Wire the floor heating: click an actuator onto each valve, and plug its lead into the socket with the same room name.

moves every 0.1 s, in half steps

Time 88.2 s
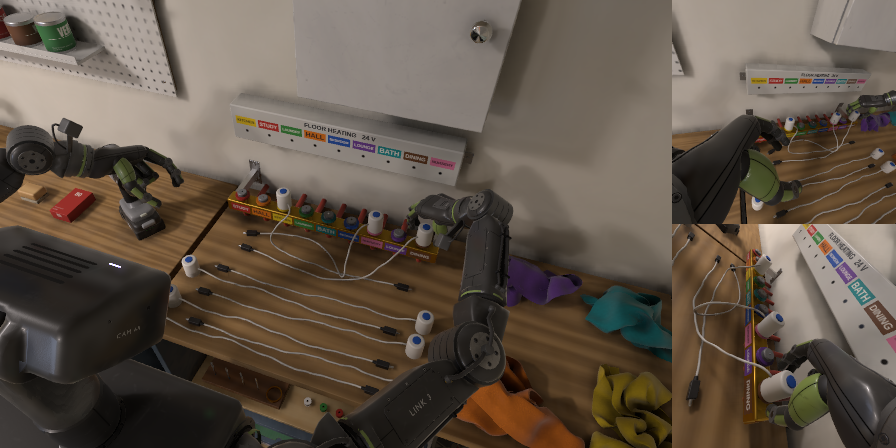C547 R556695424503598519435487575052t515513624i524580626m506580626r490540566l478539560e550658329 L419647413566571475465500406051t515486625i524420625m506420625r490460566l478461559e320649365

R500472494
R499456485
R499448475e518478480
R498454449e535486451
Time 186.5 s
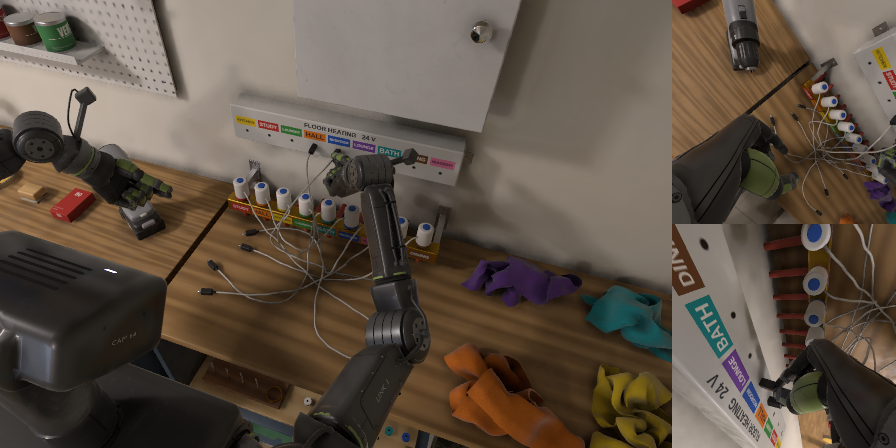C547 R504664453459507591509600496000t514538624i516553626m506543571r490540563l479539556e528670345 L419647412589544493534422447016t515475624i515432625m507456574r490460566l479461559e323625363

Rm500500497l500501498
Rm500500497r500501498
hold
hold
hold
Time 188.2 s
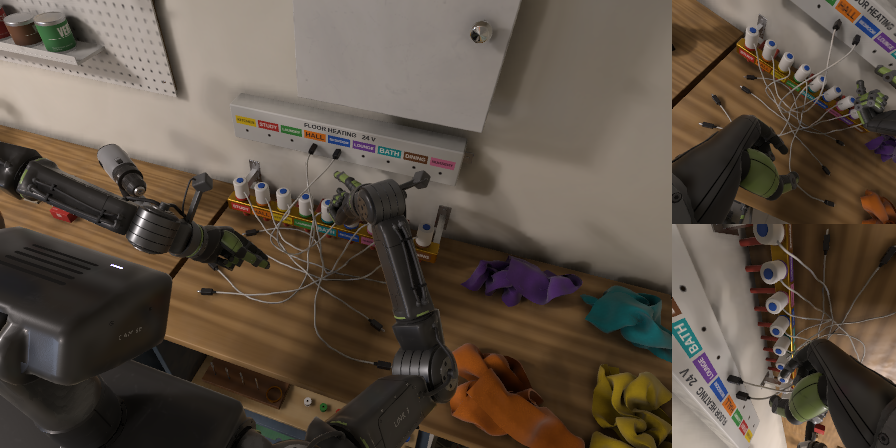C547 R505661426454510588515599496015t515525624i515569625m506543574r490540566l478540560e538679333 L469670386582556485518450415016t515475624i515432625m507456574r490460566l479461559e361609384

R497478399498482484500e519516470 L586550449527520503500e613590569
R521478401499478479500 L582554450529524504500e612602554
R545476404499474475500 L579560449532526505500e610612538
R561474405498472473500 L578566445534528505500e605626523
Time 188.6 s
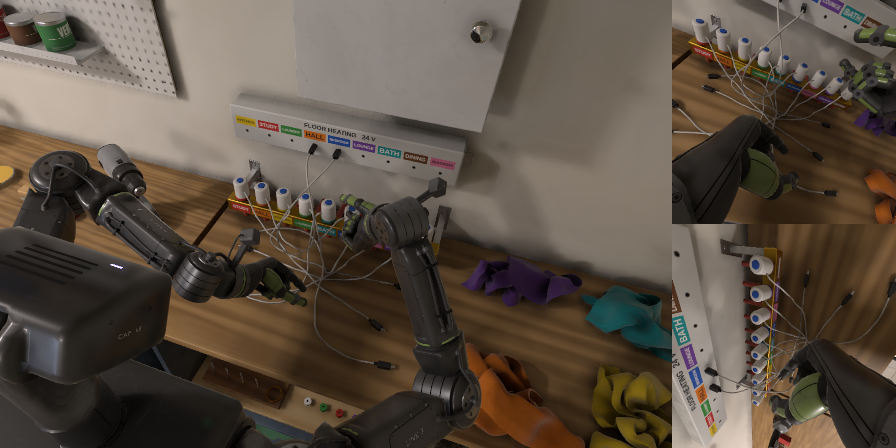C547 R511656405443519580531595499015t515525624i515569625m506543574r490540566l478540560e546680324 L487684375576563484504471404016t515475624i515432625m507456574r490460566l479461559e386630396

R568472407500472472500e560466431 L576568446536528504500e596630507
R568474408500470472500e566452414 L575568449536528504500e586630489
R566472409500470472500e567440398 L572568452531526503500e574622475
R565470410500472472500e556432392 L568564458525520504500e561610469
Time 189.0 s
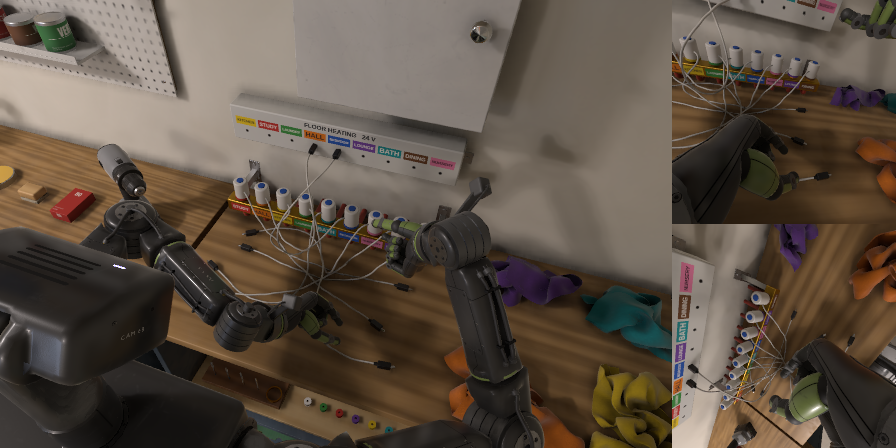C547 R526651384432532566549587507015t515525624i515569625m506543574r490540566l478540560e559670305 L504699365571569485485494401016t515475624i515432625m507456574r490460566l479461559e405657395

R560474416500474472500e538446402 L559560469518514502500e549590465
R553476425500476477500e522466421 L550554479511508500500
R539482443500482483500e513472438 L534542489
R525488463500488487500e509472454 L520526497
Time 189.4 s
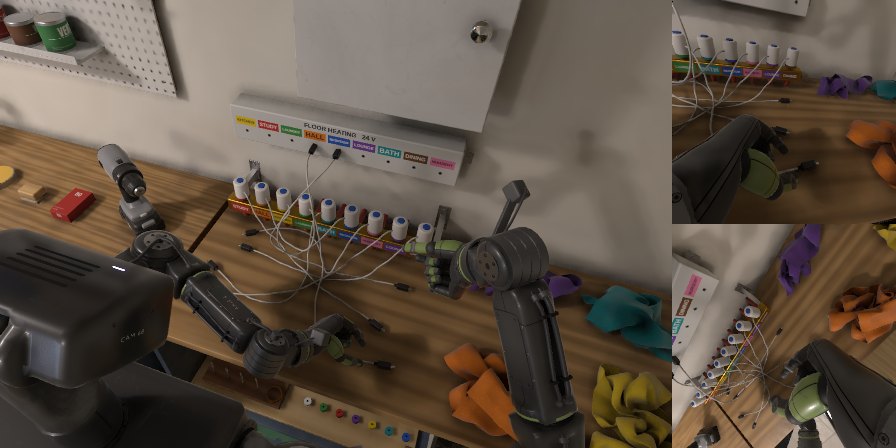C547 R537648369428543555560579516015t515525624i515569625m506543574r490540566l478540560e565660287 L514710361569571486480500402016t515475625i515432625m507456574r490460566l479461559e415671388

R510492481e505482473 L507512502
L500502500
hold
hold
hold
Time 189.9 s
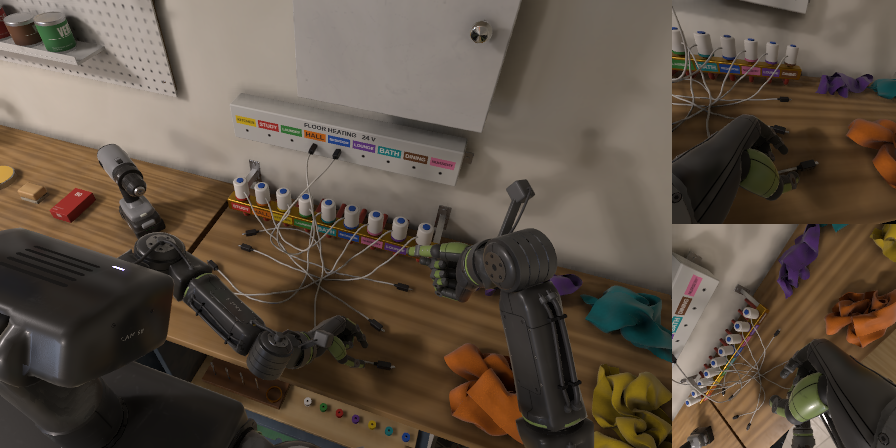C547 R538647368428544554561578517015t515525624i515569625m506543574r490540566l478540560e566658284 L515711361569571486480500402016t515475625i515432625m507456574r490460566l479461559e416672388

hold
R496498500 L496498500
L494498500
R494498500
hold
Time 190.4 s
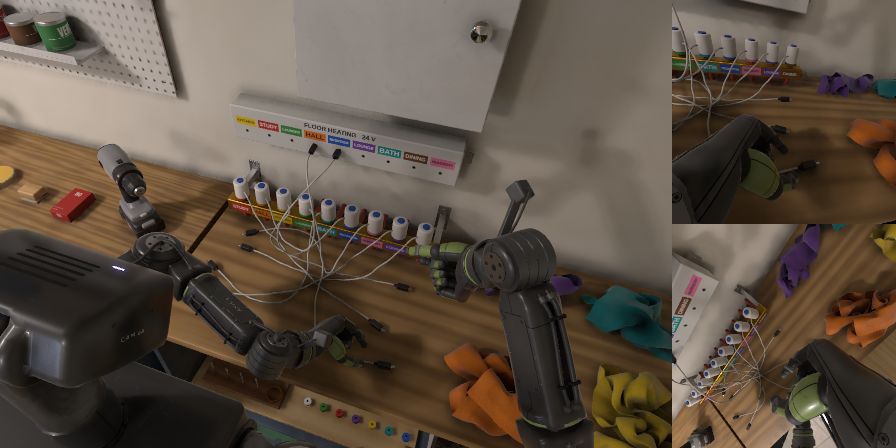C547 R537647368428544554561578517015t515525624i515569625m506543574r490540566l478540560e566658284 L515711361569571486480500402016t515475625i515432625m507456574r490460566l479461559e415672388

hold
hold
L506502498
L514510497
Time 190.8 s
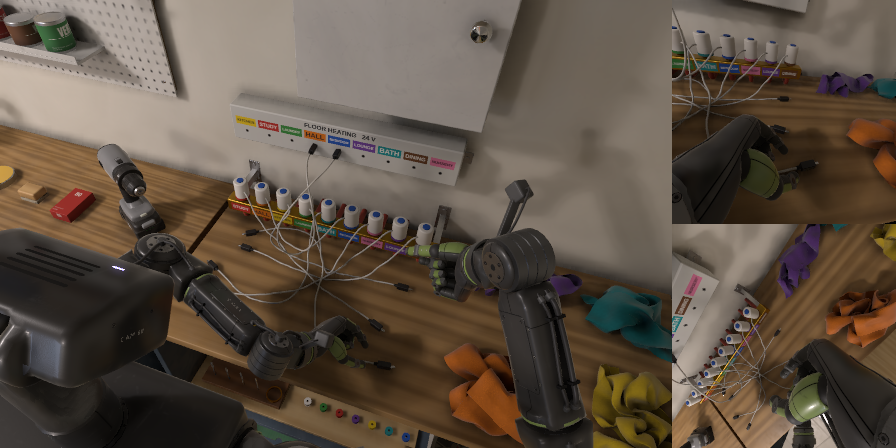C547 R537647368428544554561578517015t515525624i515569625m506543574r490540566l478540560e566658284 L516711361569571486480500402016t515475625i515432625m507456574r490460566l479461559e416672388

L524518495e515524484
L530522495e516540475
L530522495500502500500e513546472
L526520495t500495500i500505500e511544472
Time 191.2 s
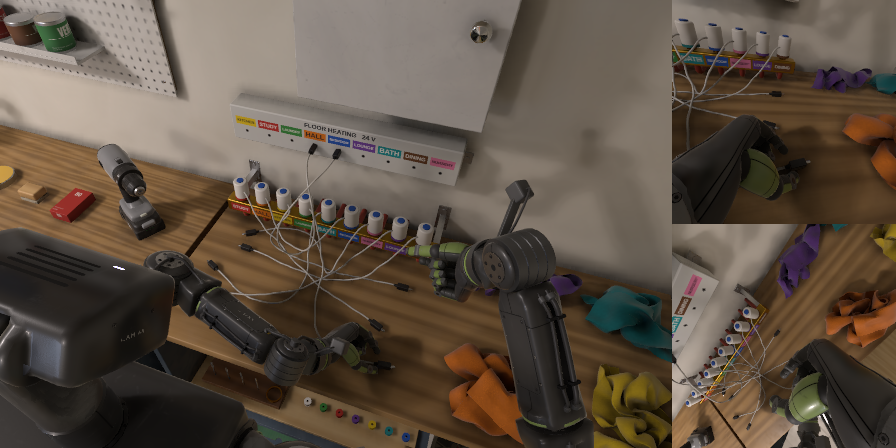C547 R537647368428544554561578517015t515525624i515569625m506543574r490540566l478540560e566658284 L522717360569571485479500402016t515475625i515432625m507456574r490460566l479461559e419679383

L516514496e509534478
L507508497t500495500i500505500e504524483
Lt499495500i500505500e503512490
Li501505500
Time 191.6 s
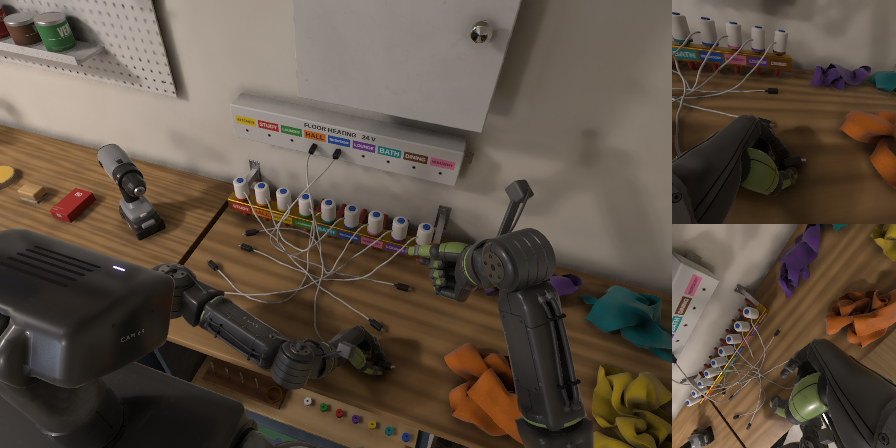C547 R537647368428544554561578517015t515525624i515569625m506543574r490540566l478540560e566658284 L525719360569571485479500402006t515468625i515439626m507456574r490460566l479461559e419685380

Lt500495500i501505500
L497498499t500495500i500505500
Lt500499500i500503500
Lt501490496i502511496m500500499r500500499l500500499
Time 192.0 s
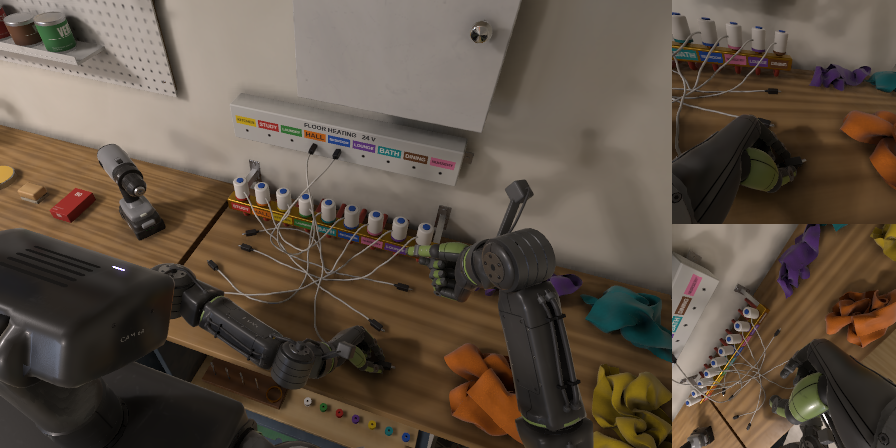C547 R537647368428544554561578517015t515525624i515569625m506543574r490540566l478540560e566658284 L524719360569571485479500402003t515467625i516441626m507456574r490460566l479461559e419685379

Lt502479492i504521491m500500497r500500497l500500497
Lt503472487i505527486
Li504525487m500500497r500500497l501500497
Lt505472488i504526487m500500497r500500497l501499498
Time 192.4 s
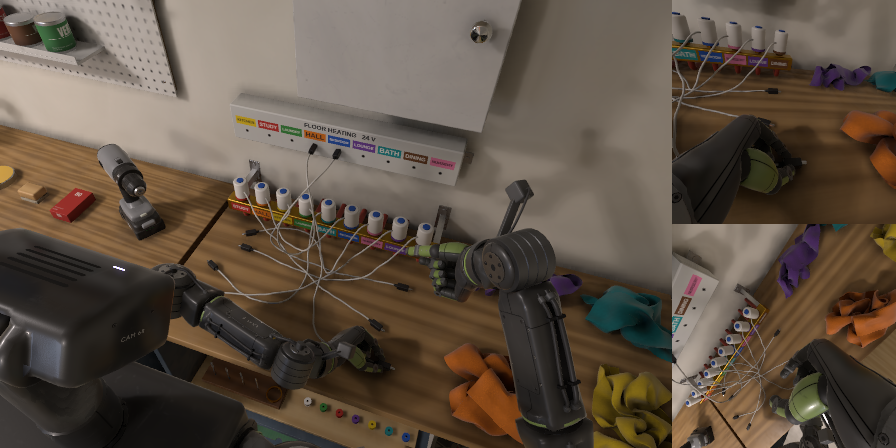C547 R537647368428544554561578517015t515525624i515569625m506543574r490540566l478540560e566658284 L525719360569571485479500402000t514464624i517443625m507456570r490460563l479461556e419685379

Lm500500497r500500497l501499498
L497496499m500500497r500500497l500500498
L494484500e497508497
L487468505m500500497r500499497l500500498e489514498
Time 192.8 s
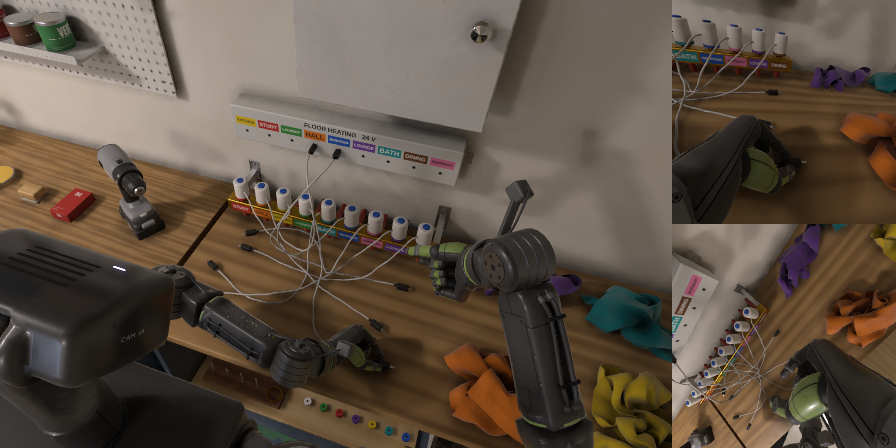C547 R537647368428544554561578517015t515525624i515569625m506543574r490540566l478540560e566658284 L524717360569571485479500402000t514465624i516443625m507456567r491460559l479460554e419685379

L471450513496494500500
L455436523489488498500m500500497l500499498
L437430536480480497500r499499499
L421432546471474498500e448482532
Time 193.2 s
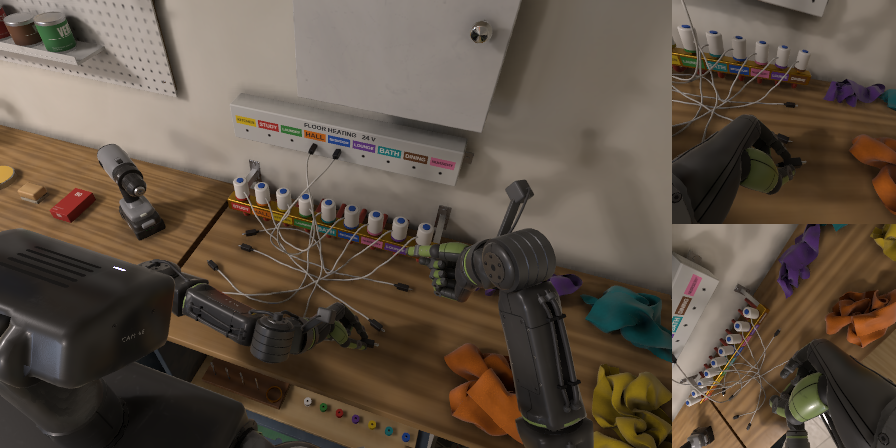C547 R537647368428544554561578517015t515525624i515569625m506543574r490540566l478540560e566658284 L513703366572568485491489401000t514465624i516443625m507456564r490459557l479459551e412685383

L411434552465468498500m500499498r499499499l500499499e440474535
L407436554461466498500e438482527
L408436556460464496500e437488521
L408436556460464496500r500498499e440488518
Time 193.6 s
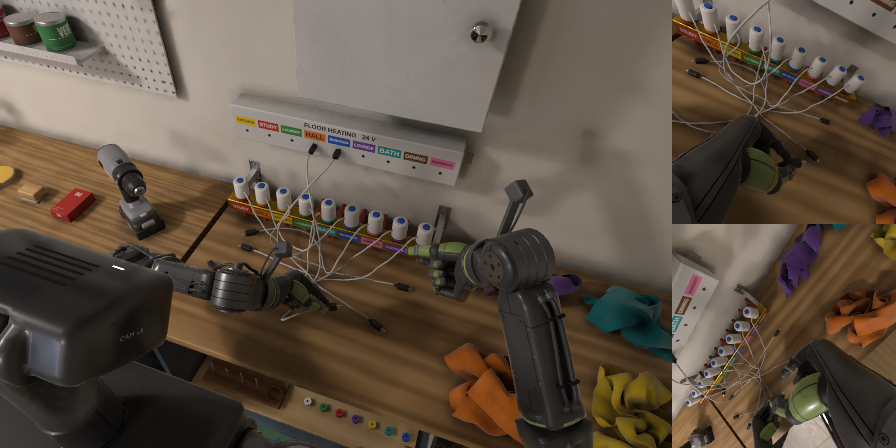C547 R537647368428544554561578517015t515525624i515569625m506543574r490540566l478540560e566658284 L493689378577562486514461409001t514465624i516443625m507455562r490458556l478458551e398682389

L408436558463464497500e442486515
L410438561462464495500e442488511
L417442569462464491500e441490507
L422444576465464485500
